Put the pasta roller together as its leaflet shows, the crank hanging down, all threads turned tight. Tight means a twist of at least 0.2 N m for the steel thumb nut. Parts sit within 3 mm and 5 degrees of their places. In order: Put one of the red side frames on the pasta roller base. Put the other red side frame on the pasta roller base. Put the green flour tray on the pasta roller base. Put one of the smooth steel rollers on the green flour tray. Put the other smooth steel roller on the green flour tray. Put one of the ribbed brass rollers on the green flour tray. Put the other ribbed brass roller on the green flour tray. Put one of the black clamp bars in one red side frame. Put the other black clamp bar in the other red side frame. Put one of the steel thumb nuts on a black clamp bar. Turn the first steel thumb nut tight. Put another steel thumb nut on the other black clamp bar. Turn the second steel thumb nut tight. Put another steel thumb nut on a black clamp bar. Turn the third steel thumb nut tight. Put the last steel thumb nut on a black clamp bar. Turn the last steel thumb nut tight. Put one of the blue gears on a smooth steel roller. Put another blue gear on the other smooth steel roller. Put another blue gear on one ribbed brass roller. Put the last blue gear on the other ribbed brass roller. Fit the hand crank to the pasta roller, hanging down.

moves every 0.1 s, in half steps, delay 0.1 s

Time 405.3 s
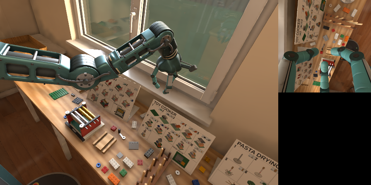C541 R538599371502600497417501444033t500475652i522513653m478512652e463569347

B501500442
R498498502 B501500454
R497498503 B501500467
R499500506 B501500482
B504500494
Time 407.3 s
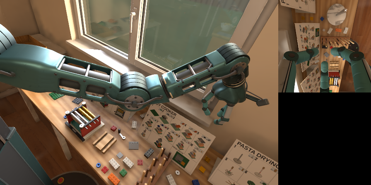C541 R580599339502600497407500463033t500475652i522513653m478512652e502569328

hold
hold
hold
R502504500
R504510501e500508500
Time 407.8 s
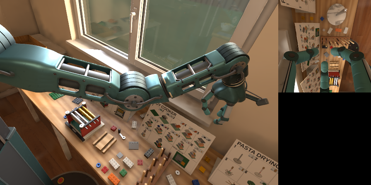C541 R579599339502600497407501463033t500475652i522513653m478512652e502569328

R502516500e500516500
R498522500e500524500
R498528500e500530500
R498536500e500538500
R500544500e500542500
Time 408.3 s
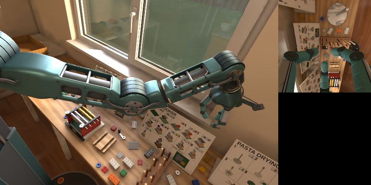C541 R579606339502600497407501463033t500475652i522513653m478512652e502576328

R502552500e498546500
R502552500e498546500
R498546500e498544500
R498534500e500538500
R500536500e500538500
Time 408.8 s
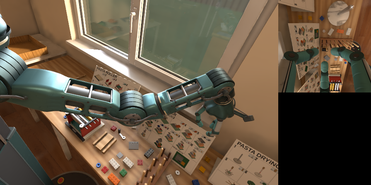C541 R579619339502600497407501463033t500475652i522513653m478512652e502588328

R500542500e500540500
R500542500e500540500
R500536500e500538500
R500536500e500538500
R500540500e500540500
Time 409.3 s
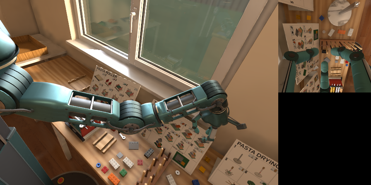C541 R579629339502600497407501463033t500475652i522513653m478512652e502597328

R500540500e500540500
R500538500e500540500
R500542500e500542500
R500542500e500542500
R500540500e500540500
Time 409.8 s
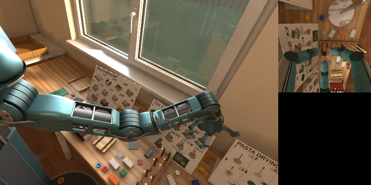C541 R579641339502600497407501463033t500475652i522513653m478512652e502610328

R500538500e500540500
R498542500e500542500
R500540500e500540500
R500542500e500540500
R500536500e500538500
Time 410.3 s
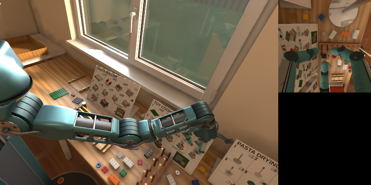C541 R579651339502600497407501463033t500475652i522513653m478512652e502619328

R500538500e500538500
R500536500e500538500
R500540500e500540500
R500542500e500542500
R500542500e500542500
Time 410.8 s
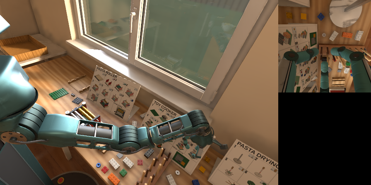C541 R579661339502600497407501463033t500475652i522513653m478512652e502630328

R500540500e500542500
R500540500e500542500
R500542500e500542500
R500542500e500542500
R500542500e500542500
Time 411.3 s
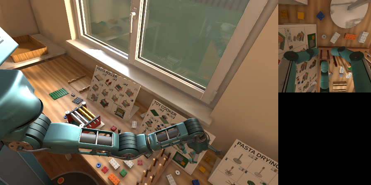C541 R579673339502600497407501463033t500475652i522513653m478512652e502641328

R500536500e500540500
R500528500e502534500
R500520500e502524500
R500512500
hold
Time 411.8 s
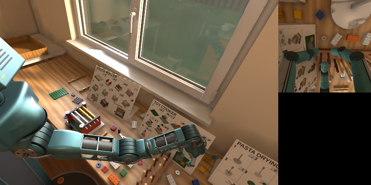C541 R579681339502600497407501463033t500475652i522513653m478512652e502651328

hold
hold
hold
R502506500t500497500i502501500m498501500
R504510501500500498500
R505526503501502496500t500498500
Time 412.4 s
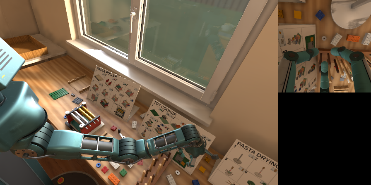C541 R580682339502600497407501463034t500475652i522513653m478513653e502651328

R507544504503504497500
R505564503503504497500
R505576503503504497500
R500586502502504500500
R496586501502504502500
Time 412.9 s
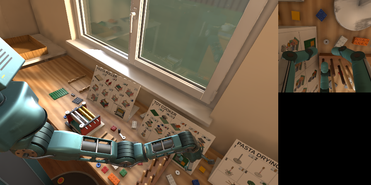C541 R581695340505600499406504465038t500473652i524514653m477513653e499658328

R492574500501502504500
R490558500501502504500
R492540500501502504500
R494524499
R498510500
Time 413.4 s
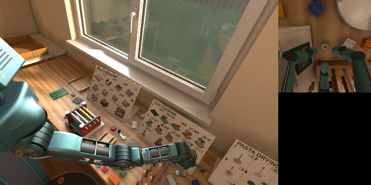C541 R579713340500600500405500468038t500473652i524514653m477514653e497664328

R498504500
R500500500500500502500
hold
R500498500500500500500
hold
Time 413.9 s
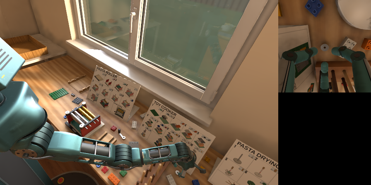C541 R579714340499600500405499468038t500473652i524514653m477514653e497663328

hold
hold
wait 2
R502500502
hold
hold
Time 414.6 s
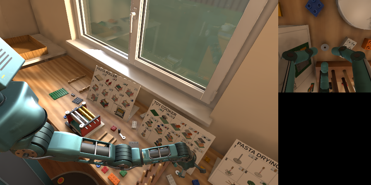C541 R579714340500600500405500468038t500473652i524514653m477514653e497663328

hold
R500520498
R498540498
R498550500
R500546500
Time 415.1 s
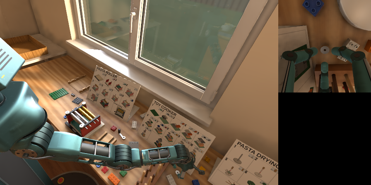C541 R579720340500600500405500468038t500473652i524514653m477514653e497664328

R500536500
R500526500
hold
R500504500
hold
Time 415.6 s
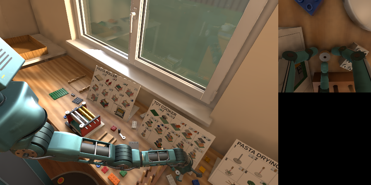C541 R579727340500600500405500468038t500473652i524514653m477514653e497663328

hold
Rt500502500i498499500m502499500
Rt500505500i496497500m504497500
hold
Rt500505500i496497500m504497500
Rt500505500i496497500m504497500
Rt500505500i496497500m504497500
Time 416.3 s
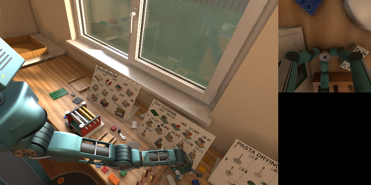C541 R579727340500600500405500468027t500479652i519511653m481511653e497664328

Rt500505500i495497500m505497500
Rt500499500i499500500m505497500
Rt500504498i494497497m505497497
Rt500508496i489494494m510494494
R500498500t500511495i487493493m511494493
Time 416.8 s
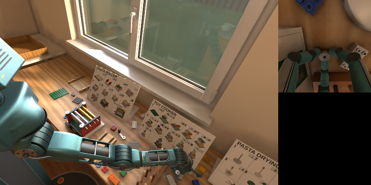C541 R579727340500600500405500468021t500481652i517510652m485509652e497664328

R502482498498498498500t500508496i490494495m509495495
R507464495495496493500t500508497i491494496m508495496
R517446487484482480500
R526434477470466467500
R521428472457454462500
